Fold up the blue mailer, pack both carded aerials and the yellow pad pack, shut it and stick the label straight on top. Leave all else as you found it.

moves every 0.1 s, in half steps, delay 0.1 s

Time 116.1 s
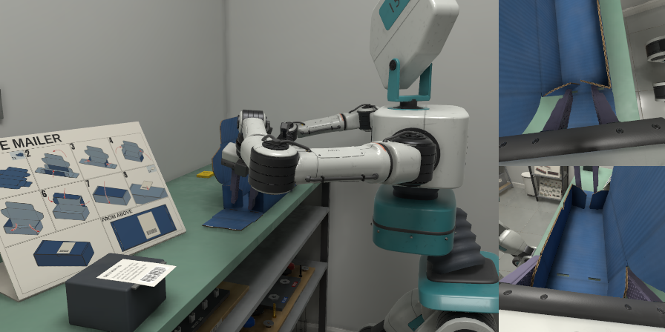C512 R518596611471557423407500536124e612546668 L497593557488590541590527467040e510544455

L503498514493498505500
hold
hold
hold
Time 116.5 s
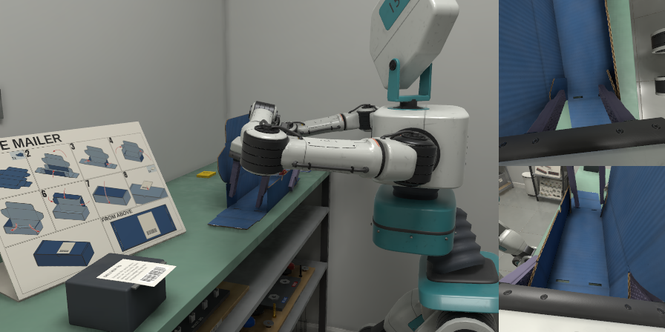C512 R518596611471557423406500535125e612546667 L498592562482593532590529467071e508540466

L499500499501500501490
L495498487506500500490
L490496472511502497490e512506449
L482494446515504495500
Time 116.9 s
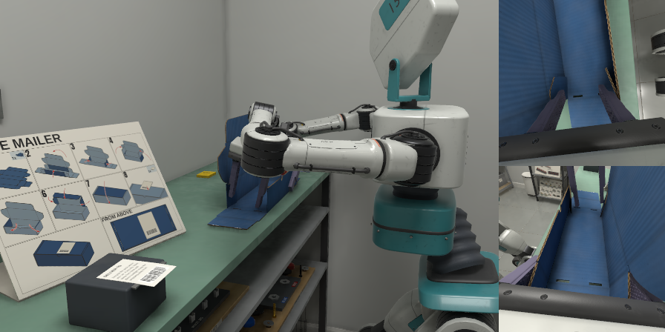C512 R518596611471557423406500535125e612546667 L497592560483592535590529467071e508541464

L478494423515506492540
L477496410502502489540
L477498413488498486540
L486498447487498491540
